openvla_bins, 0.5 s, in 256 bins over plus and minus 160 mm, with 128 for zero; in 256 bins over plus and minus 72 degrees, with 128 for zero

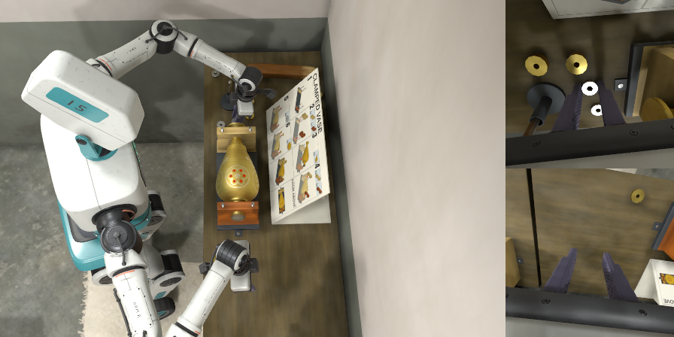R -7 314 1606, 17 40 90, -3 -91 41, 46. L -59 -174 2004, -20 42 88, 11 91 -41, 28. Base. Camera 1769, 2 -41 -91

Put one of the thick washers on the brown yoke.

128 128 128 128 128 128 92 129 114 96 128 128 128 0 128 128 128
